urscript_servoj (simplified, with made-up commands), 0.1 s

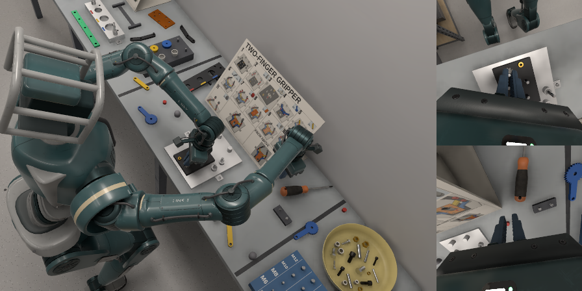R joints 108 37 -115 57 -71 87 -154, 591 -335 906, 0 -1 -100, -16 -99 1, 13. L joints 111 -17 -117 69 -46 82 40, 367 -113 850, -25 15 -96, 52 86 0, 6. Torso joints 278. Base. Camera -42 -629 1995, 39 38 -84, 81 -57 13
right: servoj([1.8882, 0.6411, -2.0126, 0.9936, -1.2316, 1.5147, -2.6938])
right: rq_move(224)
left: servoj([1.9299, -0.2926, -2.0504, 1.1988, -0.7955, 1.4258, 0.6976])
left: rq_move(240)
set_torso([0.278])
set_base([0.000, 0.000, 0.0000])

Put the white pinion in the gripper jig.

right: servoj([1.8878, 0.6408, -2.0126, 0.9927, -1.2315, 1.5149, -2.6942])
left: servoj([1.9258, -0.2933, -2.0527, 1.1987, -0.7966, 1.4230, 0.6967])
left: rq_move(254)
